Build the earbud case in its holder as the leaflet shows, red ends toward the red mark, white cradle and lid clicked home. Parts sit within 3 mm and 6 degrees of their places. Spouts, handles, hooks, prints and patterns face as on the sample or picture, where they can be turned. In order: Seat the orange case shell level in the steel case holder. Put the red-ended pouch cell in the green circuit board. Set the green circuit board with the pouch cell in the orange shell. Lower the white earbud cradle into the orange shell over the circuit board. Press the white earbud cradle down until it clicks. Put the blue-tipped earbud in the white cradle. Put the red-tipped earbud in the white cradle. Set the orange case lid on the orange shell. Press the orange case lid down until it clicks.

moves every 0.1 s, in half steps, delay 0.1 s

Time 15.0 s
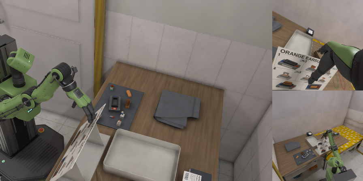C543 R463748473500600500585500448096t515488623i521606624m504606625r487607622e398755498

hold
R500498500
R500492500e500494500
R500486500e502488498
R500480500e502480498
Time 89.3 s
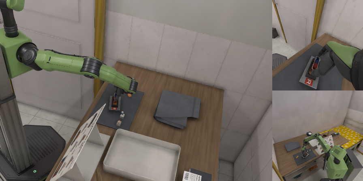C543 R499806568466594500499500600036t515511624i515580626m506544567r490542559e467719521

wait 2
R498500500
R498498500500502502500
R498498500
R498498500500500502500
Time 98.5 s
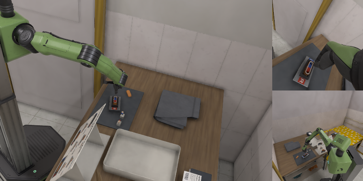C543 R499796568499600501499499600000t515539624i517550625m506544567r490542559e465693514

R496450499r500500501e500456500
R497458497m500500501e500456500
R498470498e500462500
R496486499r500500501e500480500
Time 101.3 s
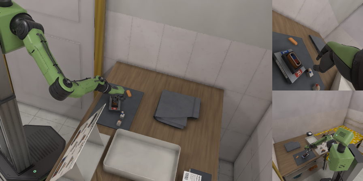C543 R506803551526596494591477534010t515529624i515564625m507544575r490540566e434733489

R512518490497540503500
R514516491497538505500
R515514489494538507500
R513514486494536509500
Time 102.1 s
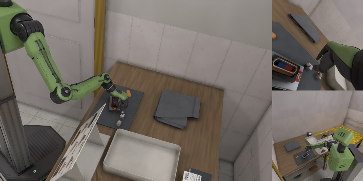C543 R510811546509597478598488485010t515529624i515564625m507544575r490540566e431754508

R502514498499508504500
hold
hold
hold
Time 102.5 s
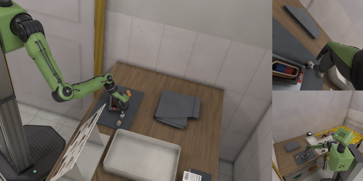C543 R511814546504597478597491479010t515529624i515564625m507544575r490540566e431755510

hold
hold
R500498498
hold
R498500500
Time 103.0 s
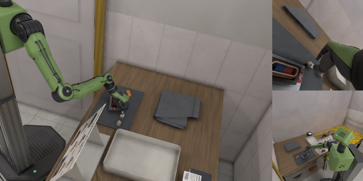C543 R511813546505597478597490479010t515529624i515564625m507544575r490540566e432755510

hold
hold
R502508511502502502500
R504518519505502503500
R504526517505500503500
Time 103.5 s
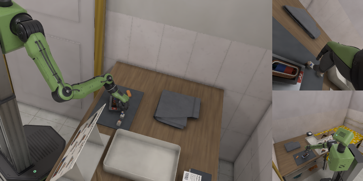C543 R511815547503598479597492479010t515529624i515564625m507544575r490540566e431757512

R503530507503500503500
R500526502503500503500
R498520500
R500510500
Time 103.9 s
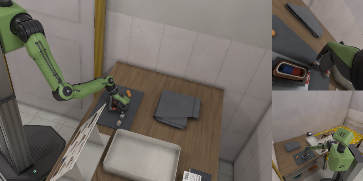C543 R511820549501598482597495478010t515529624i515564625m507544575r490540566e431759515

hold
hold
Rt500504500i500496500
Rt500505500i500495500
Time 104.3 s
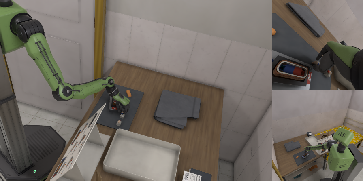C543 R511821549501598482598495479009t515529624i515564625m507544575r490540566e431759515

Ri500495500
Rt500504500i501495500
Rt500504500i501495500
Rt500504500i501495500
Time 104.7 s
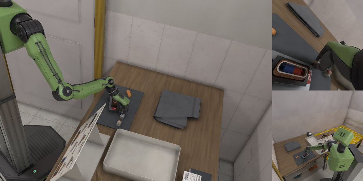C543 R511821549501598482598495479001t515534624i516558626m507544575r490540566e431759515

Rt500502499i500497499m500500499r500500499
Rt500503499i500495498m500500497r500500497
hold
Rt501506499i501494499m500500497r500500497
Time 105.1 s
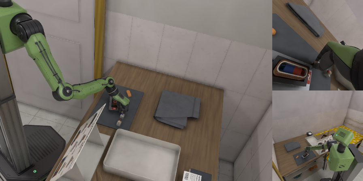C543 R511821549501598482598495479001t515534624i516557626m507544572r490540564e431759515

Ri501495499m500500497
Rm500500497r500501498
hold
R500498500
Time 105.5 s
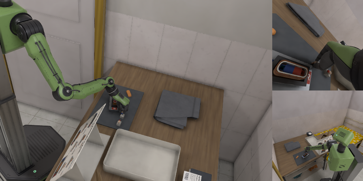C543 R511821549501598482598495479000t515535625i516557626m507544569r490541561e431759515

R498478502496500499500
R497456503495500497500
R488436518493496496500
R475430531492492498500
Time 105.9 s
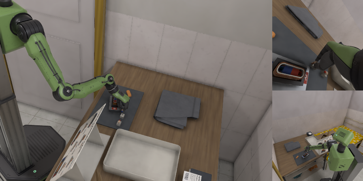C543 R510813550503598479598493480000t515535625i516557626m507544569r490541561e432757513

R461444547496488501500
R453468557501484504500
R455484556503484507500
R464490545501486506500
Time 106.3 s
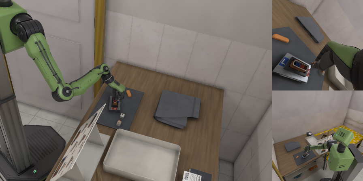C543 R501804561503598478599495490000t515535625i516557626m507544569r490541561e430759514

R480494528501490504500
hold
hold
hold
hold
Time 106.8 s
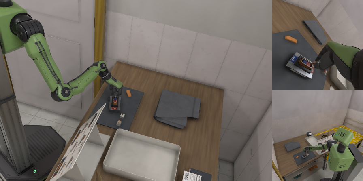C543 R499804564502598479600497495000t515535625i516557626m507544569r490541561e429760515

B500500501
B500500509
B500500519
B500500524
B500500516
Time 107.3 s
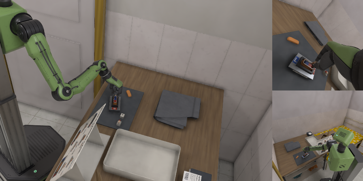C543 R499804569503598479600497498000t515535625i516557626m507544569r490541561e431760519

hold
hold
hold
hold
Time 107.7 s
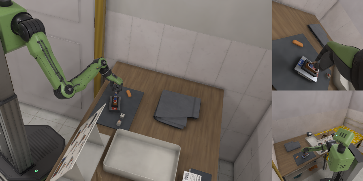C543 R498804572503598479600497500000t515535625i516557626m507544569r490541561e431760520

hold
R500498502498502502500
R500498500495502503500
R502498500495502505500
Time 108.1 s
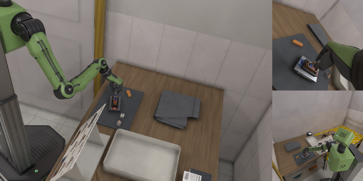C543 R499803572502598478600497499000t515535625i516557626m507544569r490541561e432760521

hold
R502498502
hold
hold
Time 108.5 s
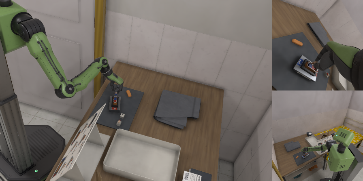C543 R499803572500597476600499498000t515535625i516557626m507544569r490541561e432761522

R498500500
hold
R500510500e502512502
R500524500e502526502
R500536500500500502500e502538502
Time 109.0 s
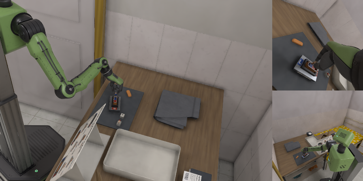C543 R499806572500597476600499498000t515535625i516557626m507544569r490541561e432763522

R500536502e502538502
R500526502500500500500e502530502
hold
hold
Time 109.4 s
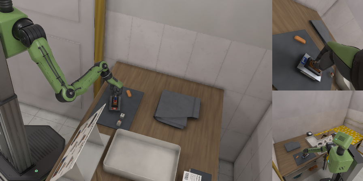C543 R499811572500597476600500498000t515535625i516557626m507544569r490541561e432769523

hold
hold
Rt501505499r500500499
Rt500502499i500498499
Rt500499500i500501500r500500501
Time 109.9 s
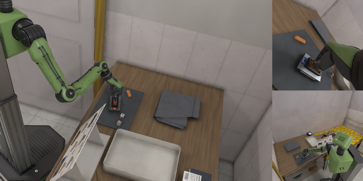C543 R499811572500597476600500498001t515535625i516557626m507544569r490541561e432769523

Rt500498500i500502500r500500501
Rt500497500i500503500
Rt500496500i499504500
Rt500496500i499506500m500500502r500500502
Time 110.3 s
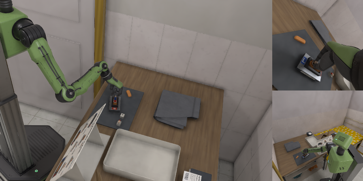C543 R499811572500597476600500498004t515532625i516559626m507544569r490541562e432769523

Rt500498500r500499503
Rm500500502r500499503
Ri500501500m500500502r500499502
Rm500500502
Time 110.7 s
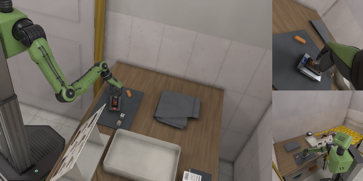C543 R499811572500597476600500498010t515529625i515564626m507544573r490540565e432769523

Rm500500502r500500501
Rm500500502
Rt500501500
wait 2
R500492500e500492500
R500478500e500478500
R500462500e500464500
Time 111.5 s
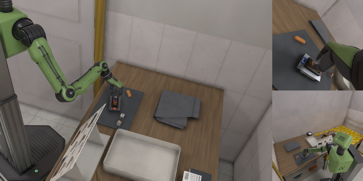C543 R499809572500597476600500498009t515530625i515564626m507544574r490540566e432767523

R498450500e502456500
R498444500e504452499
R500446498e502454500
R502452498e502454500
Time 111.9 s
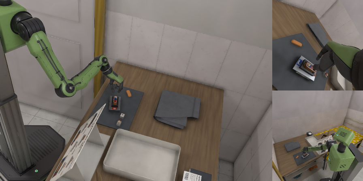C543 R499798572500597476600499498009t515530625i515564626m507544574r490540566e433757522

R500456500e500456500
R500462500e498458502
R500474500e496464501
hold
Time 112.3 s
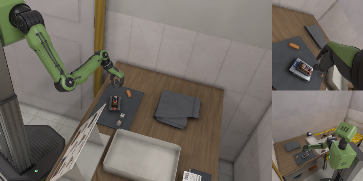C543 R499790572500597476600500498009t515530625i515564626m507544574r490540566e432748523

R498498500
hold
R500498500
hold
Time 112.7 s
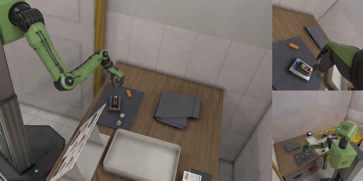C543 R499790572500597476600500498009t515530625i515564626m507544574r490540566e432747522

R501502494500502500500t500499500
R504512472498506498500
R507524446495508497500
R512534425493512494500
R515538413495514495500
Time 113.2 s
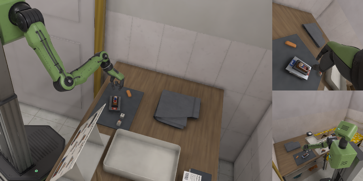C543 R500793564500596473600498494010t515529625i515564626m507544574r490540566e432744516

R516540407493516492500
R516540405495516495500
R514542407495514495500
R513540411495512495500
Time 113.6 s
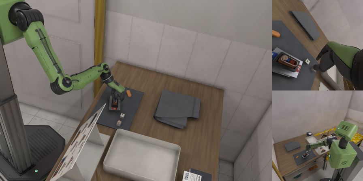C543 R503802544501595469598493482010t515529625i515564626m507544574r490540566e431739507

R513534419497512497500
R512532433498510498500
R508532455502506498500
R504528472504504499500
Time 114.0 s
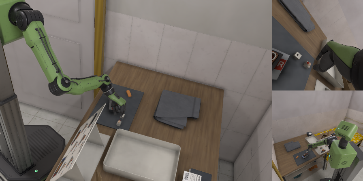C543 R506810528501595468596490475010t515529625i515564626m507544574r490540566e431737504

R501516486
R499504496500502500500
R500498500
hold
